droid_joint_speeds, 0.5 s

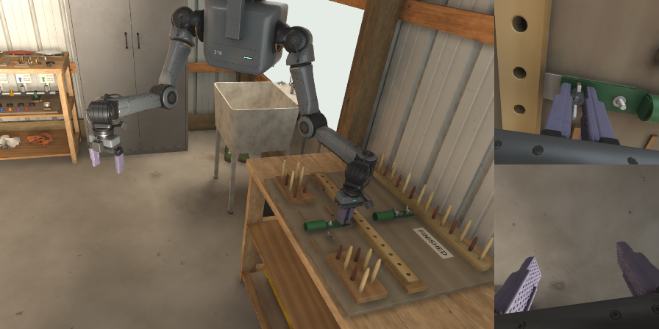R joints 33 -2 14 70 -38 -105 26, 595 -266 170, 0 0 -100, 0 100 0, 94. L joints 9 18 53 69 -71 -87 -126, 343 585 41, 0 0 -100, 61 -79 0, 17. Torso joints 606. Base. Camera 1488 537 870, -82 -26 -50, -34 94 9

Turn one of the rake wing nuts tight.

[0.00, 0.00, 0.00, 0.00, 0.00, 0.00, 0.00, 0.00, 0.00, 0.00, 0.00, 0.00, 0.00, 0.00, 0.01, 0.66, 0.000, 0.000, 0.000, 0.000]
